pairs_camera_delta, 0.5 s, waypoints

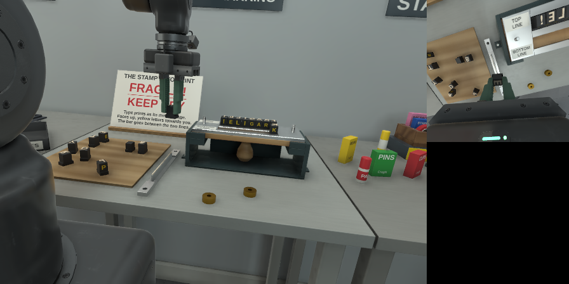R -94 -76 588, -7 95 30, 95 16 -28, 18. Base. Camera 251, 6 -95 -31

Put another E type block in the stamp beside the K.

position x=+135 y=-6 z=+15 rotation rx=-3.2 ry=+46.8 rz=+14.6 grip=-6
